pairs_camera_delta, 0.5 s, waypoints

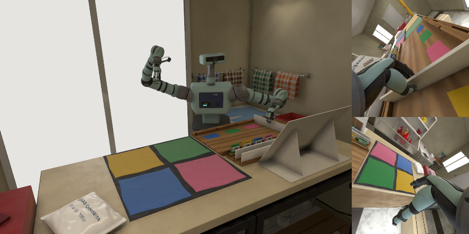R -114 -230 1516, 5 95 31, -15 31 -94, 81, tips 13 -10 103, 18 89 104, 3 90 105. L 629 28 1584, -2 98 17, 73 -10 67, 16, tips 6 -25 104, 18 -51 105, 3 -55 107. Base. Camera 589, -5 -95 -31

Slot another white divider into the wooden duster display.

R: position x=+0 y=+0 z=+0 rotation rx=+0.0 ry=+0.0 rz=+0.0 | L: position x=+0 y=+0 z=+0 grip=+9 thumb thumb_x=+6 thumb_y=+4 thumb_z=+0 index index_x=+0 index_y=-5 index_z=+1 middle middle_x=+0 middle_y=-2 middle_z=-1 | base forward=+0 left=+0 turn_left=+0.0
